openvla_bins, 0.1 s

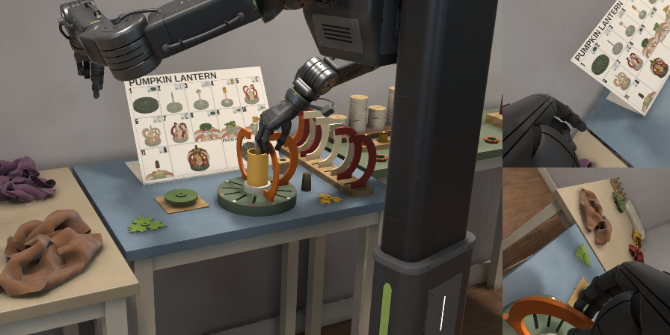R 50 -49 1582, -13 80 59, -90 15 -41, 16, tips 13 25 105, 20 53 105, 5 54 106, -8 34 55, -18 32 50. L -349 -179 1508, -1 94 35, 10 35 -93, 45, tips 13 0 104, 13 -79 105, 6 -37 62, -8 -34 55, -18 -32 50. Base. Camera 1472, 1 -94 -35

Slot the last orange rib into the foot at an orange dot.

128 123 126 128 128 128 53 128 128 128 128 128 128 128 128 128 128 128 128 128 128 128 128 128 128 128 128 128 144 128 128 128 128 128 128 128 128 128 128 128 128 128 128 128 128 128 128
